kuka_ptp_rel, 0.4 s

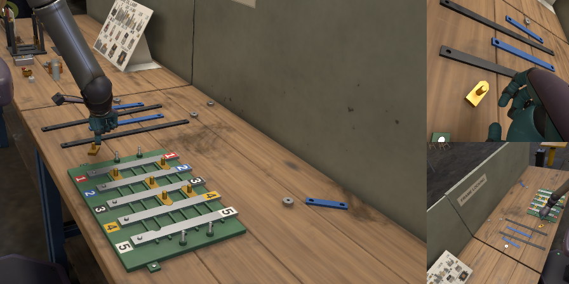R joints 65 51 21 113 29 39 -142, 348 -164 62, 1 1 -100, 39 92 1, 12, tips 17 28 106, 18 67 108, 6 43 74, -10 40 66, -21 40 60. Torso joints 774. Base. Camera -24 -1387 702, 47 76 -45, 86 -51 5

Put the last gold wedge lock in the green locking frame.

PTP_REL {A1 -7.20, A2 1.72, A3 0.16, A4 -0.52, A5 -6.76, A6 1.40, A7 -1.44}
